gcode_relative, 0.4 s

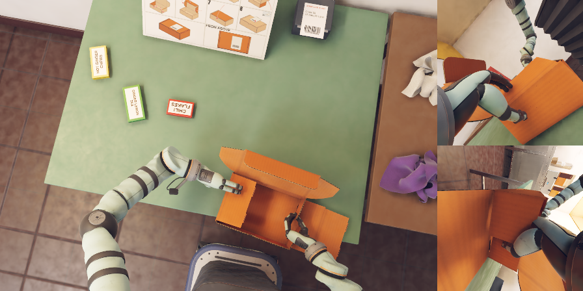R 378 -121 823, 83 1 -56, -2 100 -1, 0, tips 15 37 101, 14 46 104, 4 46 103. L 423 98 865, -8 -64 -76, 10 76 -64, 56, tips 13 -5 105, 18 -74 105, 4 -74 105. Base. Camera 313 107 2160, 18 4 -98, 19 -98 0

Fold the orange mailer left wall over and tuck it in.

T1 G91 G1 X0.1 Y0.1 Z0.4 A-0.1 B3.1 C-0.1 S0.0
T2 G91 G1 X0.9 Y-2.4 Z-3.9 A1.7 B-0.1 C-0.5 S55.6
T2 M100 (middle) -1.0 0.1 0.9
